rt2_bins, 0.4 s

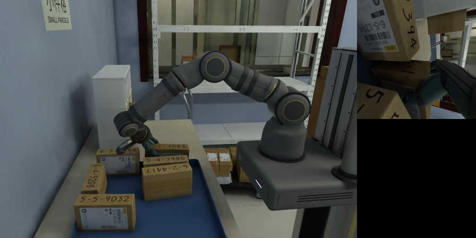R 456 -136 79, -57 1 -82, -2 -100 0, 41, tips 13 12 105, 18 66 105, 4 67 105. Base. Camera 482 713 527, -11 -93 -34, -99 11 1

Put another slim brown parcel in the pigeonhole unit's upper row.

0 128 127 176 128 129 135 171 128 128 128 128 128 128 128 128 128 128 128 128
